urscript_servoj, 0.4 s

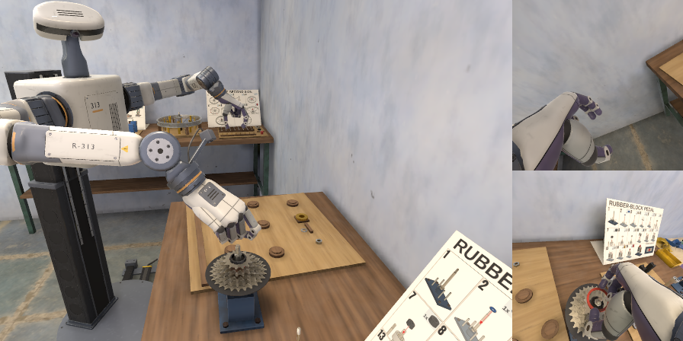R joints 105 61 -112 87 78 -45 61, 668 -364 181, 11 32 -94, 93 -36 -1, 23, tips 16 21 107, 17 73 108, 6 44 66, -10 42 59, -22 41 54. L joints 97 79 -84 129 63 -92 78, 467 361 237, 1 -1 -100, -86 -50 -1, 55, tips 15 -12 124, 24 -82 125, 7 -82 125, -10 -40 66, -21 -39 59. Torso joints 682. Base. Camera 814 -871 526, -19 91 -36, 98 20 0
servoj([1.8383, 1.0645, -1.9521, 1.5241, 1.3691, -0.7893, 1.0707]) # right
rq_move(195) # right
set_thumb([0.016, 0.021, 0.107]) # right
set_index([0.017, 0.073, 0.108]) # right
set_middle([0.006, 0.044, 0.066]) # right
set_ring([-0.010, 0.042, 0.059]) # right
set_little([-0.022, 0.041, 0.054]) # right
servoj([1.6933, 1.3833, -1.4574, 2.2548, 1.0976, -1.5975, 1.3534]) # left
rq_move(109) # left
set_thumb([0.015, -0.012, 0.124]) # left
set_index([0.024, -0.082, 0.125]) # left
set_middle([0.007, -0.082, 0.125]) # left
set_ring([-0.010, -0.040, 0.066]) # left
set_little([-0.021, -0.039, 0.059]) # left
set_torso([0.682])
set_base([0.000, 0.000, 0.0000])

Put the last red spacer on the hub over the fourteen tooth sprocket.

servoj([1.7447, 1.0811, -1.9691, 1.4447, 1.5250, -0.5855, 0.8291]) # right
rq_move(235) # right
set_thumb([0.016, 0.023, 0.106]) # right
set_index([0.018, 0.069, 0.107]) # right
set_ring([-0.010, 0.041, 0.060]) # right
set_little([-0.021, 0.040, 0.054]) # right
servoj([1.6958, 1.3827, -1.4556, 2.2542, 1.1004, -1.6003, 1.3520]) # left
rq_move(107) # left
set_little([-0.021, -0.040, 0.059]) # left
set_torso([0.681])
set_base([0.000, 0.000, -0.0001])
